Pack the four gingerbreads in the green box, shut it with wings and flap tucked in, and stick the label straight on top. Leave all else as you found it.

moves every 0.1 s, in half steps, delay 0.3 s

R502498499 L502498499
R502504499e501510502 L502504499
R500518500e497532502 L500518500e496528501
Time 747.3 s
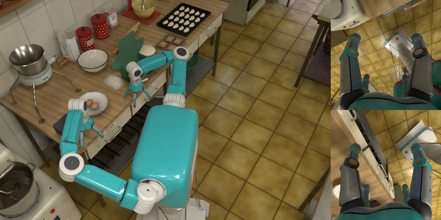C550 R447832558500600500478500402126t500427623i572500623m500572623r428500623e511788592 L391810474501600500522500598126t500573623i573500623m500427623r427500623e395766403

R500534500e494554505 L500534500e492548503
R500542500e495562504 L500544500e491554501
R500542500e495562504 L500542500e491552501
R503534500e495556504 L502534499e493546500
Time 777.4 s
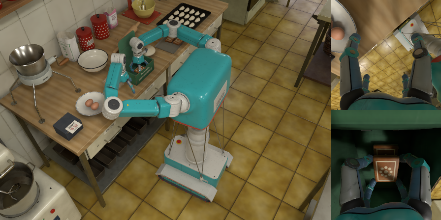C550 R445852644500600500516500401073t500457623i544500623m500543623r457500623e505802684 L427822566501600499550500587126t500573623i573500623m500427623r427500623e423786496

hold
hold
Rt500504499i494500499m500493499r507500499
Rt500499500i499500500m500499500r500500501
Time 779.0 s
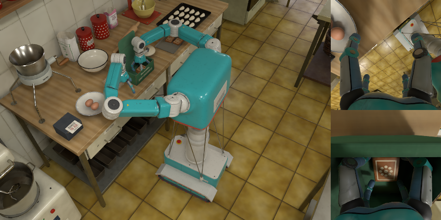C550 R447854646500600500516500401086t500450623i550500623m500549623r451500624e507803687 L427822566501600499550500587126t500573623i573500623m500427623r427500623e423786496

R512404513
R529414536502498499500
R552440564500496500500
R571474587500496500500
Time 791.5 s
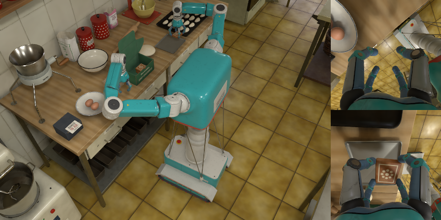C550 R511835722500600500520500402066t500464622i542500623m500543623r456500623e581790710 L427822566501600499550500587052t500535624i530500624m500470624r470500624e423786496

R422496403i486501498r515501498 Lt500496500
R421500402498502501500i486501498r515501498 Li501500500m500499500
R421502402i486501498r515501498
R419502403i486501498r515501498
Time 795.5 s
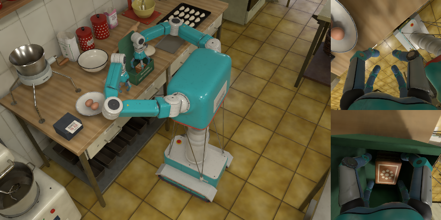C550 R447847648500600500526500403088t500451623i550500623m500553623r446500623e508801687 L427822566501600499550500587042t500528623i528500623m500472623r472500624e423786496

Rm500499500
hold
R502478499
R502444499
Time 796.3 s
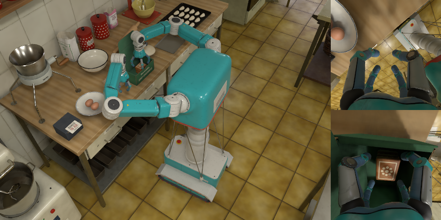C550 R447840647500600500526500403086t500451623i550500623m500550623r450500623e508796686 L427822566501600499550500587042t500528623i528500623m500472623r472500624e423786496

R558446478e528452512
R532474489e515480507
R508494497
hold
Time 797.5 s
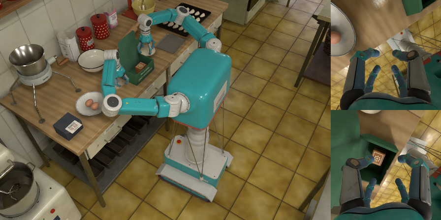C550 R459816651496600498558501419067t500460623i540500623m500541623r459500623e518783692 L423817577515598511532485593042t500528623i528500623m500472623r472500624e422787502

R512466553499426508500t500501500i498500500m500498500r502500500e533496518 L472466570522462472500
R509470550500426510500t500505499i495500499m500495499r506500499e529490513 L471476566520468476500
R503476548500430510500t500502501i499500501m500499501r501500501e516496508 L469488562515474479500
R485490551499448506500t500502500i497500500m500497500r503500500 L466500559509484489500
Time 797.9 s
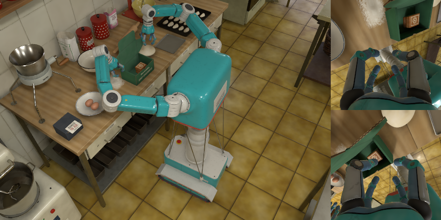C550 R462808664491599491594506467047t500469623i530500622m500530622r470500622e528781699 L416809594531589535495465594042t500528623i528500623m500472623r472500624e420788513

R467504554500468503500t500505499i493500498m500492498r508500498 L466508552
R453518547500484503500t500500501i500500501m500500501r499500500 L465514548
R448524538t500499501m500502501r498500501 L469516542
R465518520 L482510526
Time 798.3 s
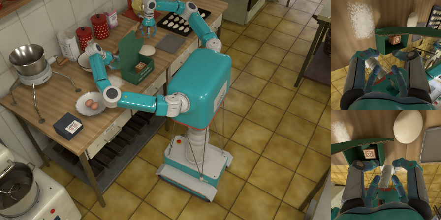C550 R460804675490599486599511511041t500472623i527500623m500527623r473500623e529782699 L409807608535581548476458588042t500528623i528500623m500472623r472500624e420790524

hold
Rr499500500 L503496498
hold
R500500500t500506500i495500500m500495500r505500500 L503500500t500496500i496500500m500504500r505500500
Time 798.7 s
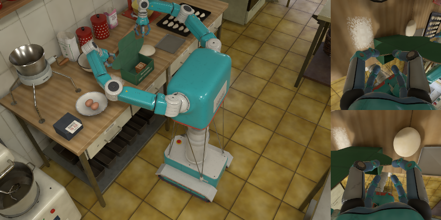C550 R452809682490598485598512515041t500473624i527500623m500527623r473500623e524784697 L403810615535581548476459588042t500528623i528500623m500472623r472500624e421790532

R499512496500498500500i494500500 L502510503t500495500i495500500m500505500r506500500
R500524493t500506500m500494500r505500500 L505522504t500495500i495500500m500505500r506500500
R499534491500498500500t500506500i494500500m500494500r506500500 L510530510t500495500i495500500m500505500r506500500
R500536493t500506500i494500500m500494500r506500500 L511530515t500495500i495500500m500505500r506500500
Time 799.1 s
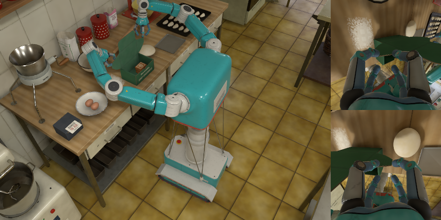C550 R452809682490598486598512515040t500473624i527500624m500527623r473500623e524784697 L403810615534581548476458588041t500527623i527500623m500473623r473500624e421790532

R499524496t500506500i494500500m500494500r506500500 L512524513t500495500i495500500m500505500r506500500
Rt500506500i494500500m500494500r506500500 L510514510t500495500i495500500m500505500r506500500
Rt500506500i494500500m500494500r506500500 L505504504t500495500i495500500m500506500r506500500
Rt500506499i494500499m500494499r506500499 L503500500t500495500i494500500m500506500r507500499
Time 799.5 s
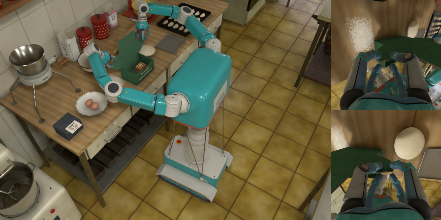C550 R451817681490598486598512516023t500482624i519500624m500519624r481500624e524788698 L405818618534581548476458588027t500520623i521500623m500479623r481500624e420795532

Rt500506499i493500499m500494499r506500499 Lt500495500i494500500m500506500r507500499
Rt500506500i494500500m500494500r506500500 Lt500495500i494500500m500506500r507500499
Rt500501500i495500500m500495500r505500500 Lt500495500i494500500m500506500r501500500
R503498498501502502500i494500500m500500499r501500500 L500496497500498500500t500495500i494500500m500506500
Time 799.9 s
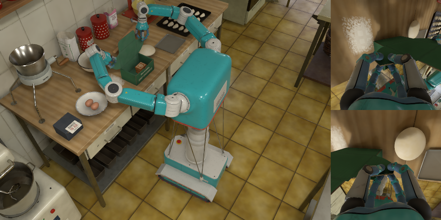C550 R451817681490598486598512516010t500489624i512500623m500513623r487500623e524788698 L406819619534581548476458588015t500514623i515500624m500485624r487500624e420795532

R509498491500514500500t500506497i494500497m500494497r506500497 L505496496500494500500t500500499i493500499m500506499r499500499
R515498487500530500500t500512494i486500492m500486492r514500492 L509498496499486498500t500496497i493500496m500507496r509500496
R519498481500542500500t500517490i479500485m500477486r522500486 L520498490499470498500t500490494i485500490m500515490r518500490
R522496476500550500500t500517489i477500483m500477484r523500484 L529496486500454497500t500485491i479500484m500522484r525500484
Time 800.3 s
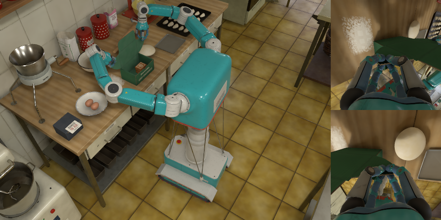C550 R451817680490598486598512514007t500490624i509500625m500511624r490500624e525788699 L406819619534581548475458587005t500509624i510500625m500490625r489500624e420795531

R522496472500554500500m500478486r522500485 L535496484499448496500t500485491i477500484m500522484
R518496470498554501500t500516490i478500484m500479486 L538496487501446494500
R513496471498554501500 L538496495502446496500t500487492i478500485m500521486
R512498469498554501500 L539496499502446496500e508462474
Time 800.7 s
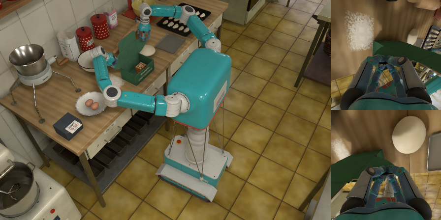C550 R454817677486599490598512487002t500493623i507500623m500508623r492500623e528787701 L409819617524581553457459581001t500507622i508500623m500492623r491500623e419795523

R510498466500556503500 L541498502502446496500r522500486
R507498465500556503500 L542498507503446498500
R504500465500554503500 L539500509503446498500
R501500464501554504500 L538500512506446498500
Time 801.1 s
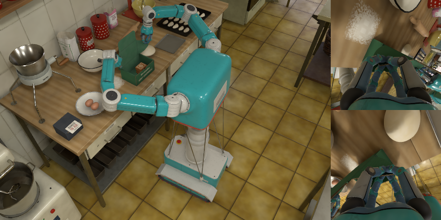C550 R457817671482598495585513449002t500493623i507500623m500508623r492500623e531785701 L416819616503581559427461557001t500507622i508500623m500493623r492500622e420789513

R500502466500554507500 L538502515507446500500
R497502465500552507500 L535504517507446500500
R494502468500552510500e481482481 L533504521510446500500
R494504468501552512500 L531504522514448502500
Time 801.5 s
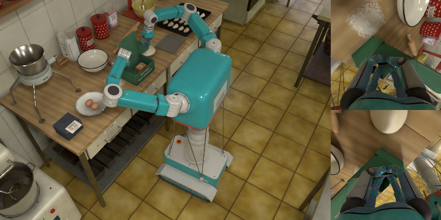C550 R458818663479598505552515416002t500493623i507500623m500508623r492500623e528782699 L424820617476579557410461517001t500507622i508500623m500492623r492500623e422780517

R496506471502546513500 L529508519515454504500
R498508474505536516500 L525510514516462508500m499522484r522500485
R507514480508520521500 L521516502516478515500
R515518484512506523500 L518520494517492520500
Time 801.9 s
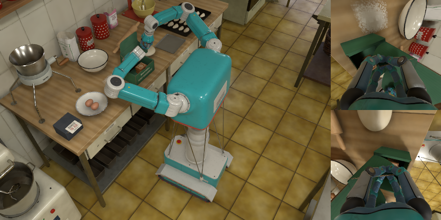C550 R457819658476596514519518404002t500493623i507500623m500508623r492500623e525779696 L430821621457574551410460483001t500507622i508500623m500492623r492500623e424777527

R518520487516500523500 L516522491516498523500e499512516
R516522488516500523500 L513524491518500524500e501512519
R516522491516496523500 L511524492516504525500e497520517
R515522494517494520500 L509526491513506525500e495530516
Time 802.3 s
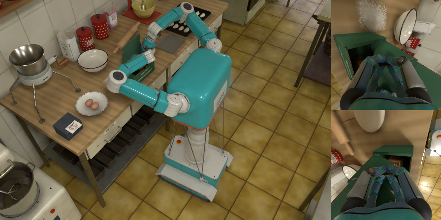C550 R458822654465590525499526403002t500493623i507500623m500508623r492500623e524778695 L434824621441563550419455462001t500507622i508500623m500492623r492500623e426778535

R515522497517490517500 L505524489510508525500e497524512
R514520499518488514500 L505522489509510523500
R510510500511492509500i478499483r521499485 L502512493503508515500
hold
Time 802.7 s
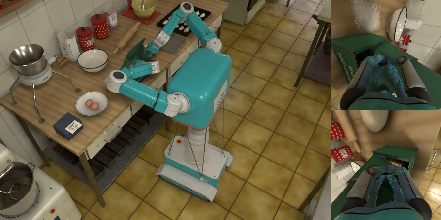C550 R461827652450579535495538408002t500493623i507500623m500508623r492500623e524779695 L436829619432545558428446457001t500507622i508500623m500492623r492500623e425782538

R502498499
Ri478499484m500480487r521499486 L501500502500500500500
Ri478499484r521499486
Ri478499484r521499486
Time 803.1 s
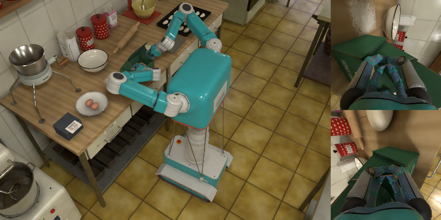C550 R462830652442572539497546411002t500493623i507500623m500508623r492500623e524780696 L437832618431535563432439459001t500507622i508500623m500492623r492500623e425784539

Rt500512493i482499488m500484491r516499490
Rt500504498i494500497m500494497r506500497
Rt500499500i501500500m500501500r499500500
Rt500498500i502500500m500502500r498500500 Lt500488493m499522484
Rt500497499i503500499m500503499r497500499
Rt500496499i504500499m500504499r496500499
Rt500487500i513500500m500513500r487500500 Li478499485m499523484r522499485
Rt500479499i521500499m500518500r482500500 L500498500i478499485m499523484r522499485
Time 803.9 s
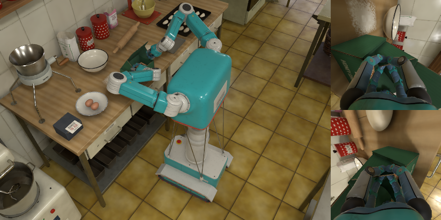C550 R462830652443572539497546411006t500491623i509500623m500510623r490500623e524780696 L437832618431535563432439458001t500507622i508500623m500492623r492500623e425785539

Rt500483500i522500499m500514501r486500501 Li478499485m499523484r522499485
Rt500492500i512500500 Li478499485m499523484r522499485
Rt500500501i502500501 Lm499523483r522499484
Ri497500501m500501500r499500500 Lm499523483r522499484
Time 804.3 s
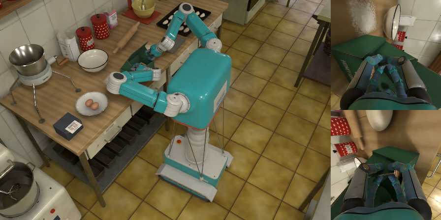C550 R462830652443572539497546411034t500475623i523500622m500523623r477500623e524780696 L437832618431535563432439459001t500507622i508500623m500492623r492500623e425785539

Lm499523483r522499484
Li478499485m499523484r522499485
R503496498 Li478499484m499523483r522499485
R514482492502500499500 Li478499484m499523483r522499485
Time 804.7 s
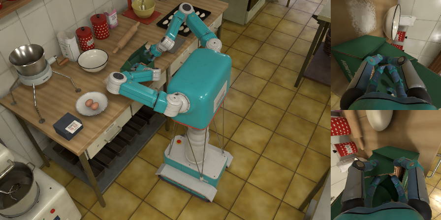C550 R462830652443572539497546411042t500472623i530500623m500528623r472500623e524780696 L437832618431535563432439459001t500507622i508500623m500492623r492500623e425785539

R524466482503498498500 Li478499485m499523484r522499485
R525454470502498496500 Li478499485m499523484r522499485
R517444458499500491500e489456468 Li478499485m499523484r522499485
R499436444495500486500 Li478499485m499523484r522499485
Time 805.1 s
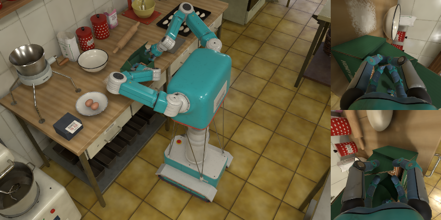C550 R465827650443572539498547412042t500472623i528500623m500528623r472500623e524778695 L437832618431535563432439459001t500507622i508500623m500492623r492500623e425785539

R485430432490500483500 Li478499485m499523484r522499485
R477428428489502481500 Li478499485m499523484r522499485
R475430429489502481500 Lt500489494i478499485m499523484r522499485
R472428434486502481500 Li478499484m499523483r522499485
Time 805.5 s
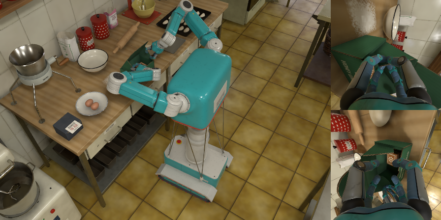C550 R466816640448577537502544410042t500472623i528500623m500528623r472500623e522771689 L437832618431535563432439459001t500507622i508500623m500492623r492500623e425785539

R468430446487500482500e487456438 Li478499484m498523483r522499485
R462440478493500490500e500460456 Li478499484m498523483r522499485
R459452508 Li478499485m498523483r522499485
R459482525 Li478499484m498523483r522499484
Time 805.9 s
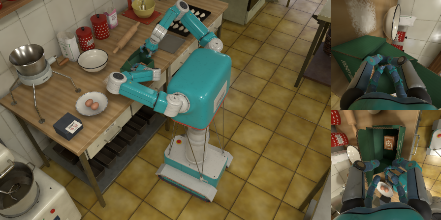C550 R460801625461588529507534406042t500472623i528500623m500528623r472500623e514763676 L437832618431535563432439459001t500507622i508500623m500492623r492500623e425785539

R466510528 Li478499484m498523483r522499484
R480528517500500500500 Li478499485m498523483r522499485
R494534505499500498500 Li478499485m498523483r522499485
R510532493498500497500 Li478499485m498523483r522499485
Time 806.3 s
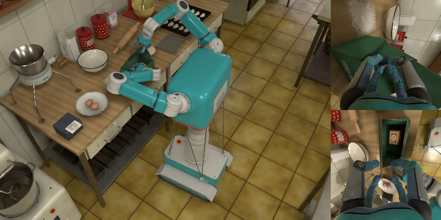C550 R452794627464589527508532406042t500472623i528500623m500528623r472500623e513759669 L437832618430535563432439459001t500507622i508500623m500492623r492500623e425785539

R523526484496500495500 Li478499484m498523483r522499485
R527526480494500492500 Li478499484m498523483r522499485
R526528481493500490500 Li478499484m498523483r522499485
R521534485492500489500 Li478499484m498523483r522499485
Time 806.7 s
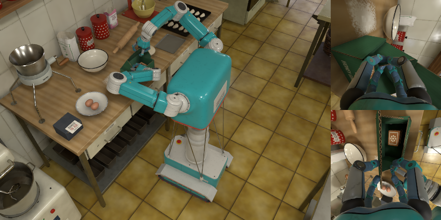C550 R451801627466590526508531405042t500472623i528500623m500528623r472500623e512762671 L437832618431535563432439459001t500507622i508500623m500492623r492500623e425785539

R518538487491500487500r503500500 Li478499484m498522483r522499485
R513540491489500485500 Li478499484m498522483r522499485
R511538495489500485500r504500500 Li478499485m498522484r522499485
R506524498r505500499 Li478499484m498522484r522499485
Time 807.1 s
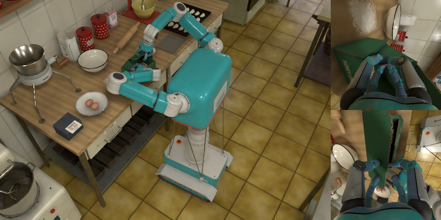C550 R456808624472594521510525404042t500472624i528500623m500528623r470500623e511765672 L437832618431535563432439459001t500507622i508500623m500493623r492500623e425785539

R503506498 Lt499489493i478499484m498522484r522499485
R500486500498498497500r501500500 Lt499489493i478499484m498522484r522499485
R495472504496500495500t500501499r499500500 Li478499485m498522484r522499485
R495476504t500501499 Li478499485m498522484r522499485
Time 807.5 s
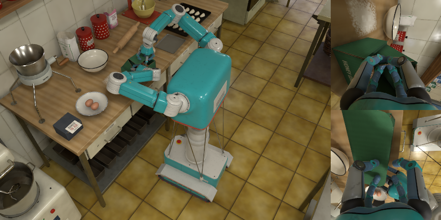C550 R457814623478596516511519402043t500471624i528500623m500528623r473500623e509769674 L437832618431535563432439459001t500507622i508500623m500493622r492500623e425785539

Li478499485m498522484r522499485
R502496499 Li478499485m498522484r522499485
Rr498500501 Li478499485m498522484r522499485
Lt500492495i483499489m498517489r517499489
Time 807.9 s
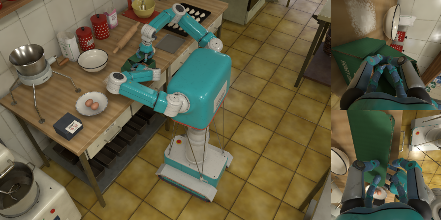C550 R457810623481597515512517402042t500472623i528500623m500528623r474500623e509768673 L436832618431535563432439459001t500507622i508500623m500493622r492500623e425785539

Rr497500501 Lt500497499i494500497m499506497r506500497
Lt500501500i501500500m500499500r499500500
Lt500502500i502500500m500498500r498500500
Lt500503500i503500500m500497500r497500500
Lt500504500i504500500m500496500r496500500
Lt500512500i511500500m500488500r489500500
Rr498500501 Lt500511500i512500500m500490500r489500500
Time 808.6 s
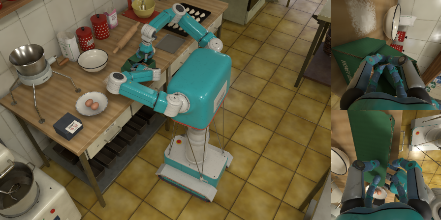C550 R457810623480597514512517402042t500473623i528500623m500528623r473500623e509768673 L437832618431535563432439459005t500509623i510500623m500490623r490500623e425785539

Lt500507500i512500499r492500500
Li509500499r497500500
Rr498500501 Li502500500
L503498498i498500501
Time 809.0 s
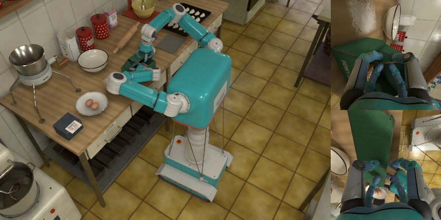C550 R457810623480597514512517402042t500473623i528500623m500528623r472500623e509768673 L437832618431535563432439459025t500520623i520500623m500481623r481500623e425785539

L508500494496500498500i496500501
L520504483486498495500
L526506471479498491500
L513506461474500484500
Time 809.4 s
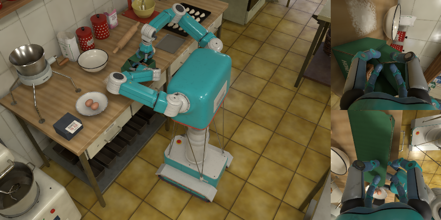C550 R457810623480597514512517402042t500473623i528500623m500528623r472500623e509768673 L437832617431535563432439459028t500521623i524500623m500479623r479500623e425785539

L487500452473502480500e491474437
L461494447472504476500e491468403
L444488447474504474500e492474384
L434488447476504473500e498486385
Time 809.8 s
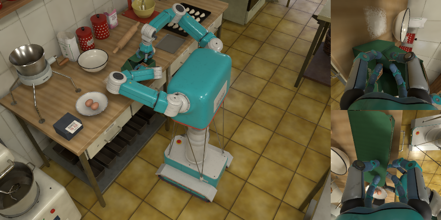C550 R457810623480597514512517402042t500473623i528500623m500528623r472500623e509768673 L439834609436554554425441470028t500521623i521500623m500479623r479500623e424781533

Rr499500500 L436486453480504475500e505488402
L460490469488504484500
hold
Rr500500501
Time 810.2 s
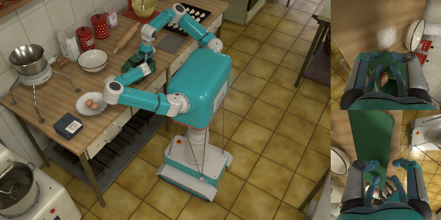C550 R457810623480597514512517402042t500473623i528500623m500528623r472500623e509768673 L426833598450574545414453483028t500521623i521500623m500479623r479500623e424776509

hold
Rt500503500i496500500m500496500r504500500 L495496504t500505500i504500500m500495500r495500500
R502502499501502502500t500504500m500495500r506500499 L470490527495506496500t500513500i513500500m500487500r487500500
R502504496501504502500i495500500m500495500r507500499 L443482554490512493500t500521500i521500500m500479500r479500500
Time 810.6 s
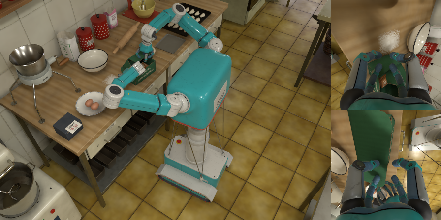C550 R457810623480597514512517402042t500473623i528500623m500528623r471500624e509768673 L425833596453576544412455484028t500521623i521500623m500479623r479500623e424776507

R504506495503506500500t500504500i495500500m500495500 L429478569490514493500t500525500i526500500m500474500r474500500
R504506495503508500500t500504501i495500500m500496500r506500500 L427476570490514493500t500519500i521500500m500479500r479500500e497502554
R504504495501508502500t500501500i498500499m500498499r503500499 L428476567490516493500e499504560
R504504495501506502500t500506498i491500496m500490496r511500496 L432476569491516491500
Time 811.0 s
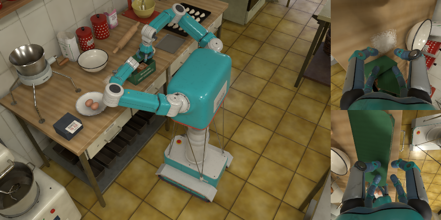C550 R457810623480597515510518402034t500476623i524500623m500523623r475500623e509768673 L416831604458580543410457492058t500536623i535500624m500465623r465500623e424777510

R504506495501506502500t500511495i483500493m500482492r519500492 L439482576490516490500
R504504495502506503500t500514494i481500491m500480490r521500490 L454488583492514489500
R505502496501506502500t500509496m500486494r515500493 L486500589498508484500
Rt500493504i510500504m500510504r488500506 L519510590506500478500
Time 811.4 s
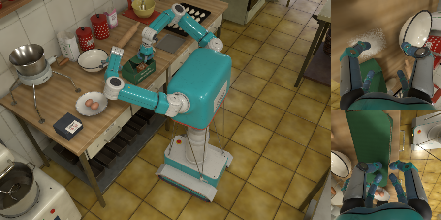C550 R457812621480596518503519402017t500483621i515500620m500514620r485500620e508767672 L399826622471587540406465507089t500551623i551500624m500449623r449500623e424780529

R500500497500502500500t500489506i512500505m500512505 L536518587508496477500
Rt500488506i514500505m500514505 L544522584508496477500
Rt500491504i505500502m500506502 L550522582509496479500
Ri499500500m500500499r496500501 L549524578507496480500
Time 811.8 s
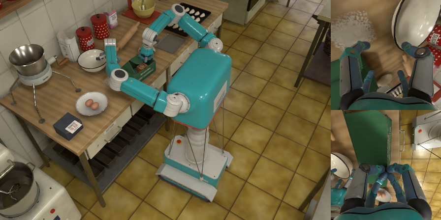C550 R457813621479596519501520402013t500486620i513500621m500513621r492500619e508767671 L400828639484590542403478510089t500551623i551500624m500448623r448500623e427785545

Rm500498499r497500501 L541534559505498484500
Rt500498500m500498499r499500500 L534542537503498490500
Rt500499500 L528536512
Rt500500499 L527524493
